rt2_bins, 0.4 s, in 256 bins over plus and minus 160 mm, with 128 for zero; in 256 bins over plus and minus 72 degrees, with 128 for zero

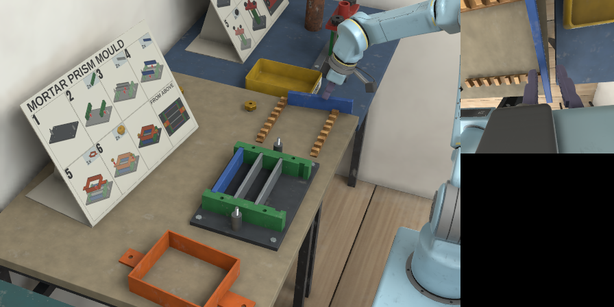R 449 -389 861, 29 3 -96, 9 -100 0, 28. Camera 102 1130 1893, 29 -72 -63, -92 -39 2

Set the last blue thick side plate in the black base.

0 134 128 110 128 128 128 185
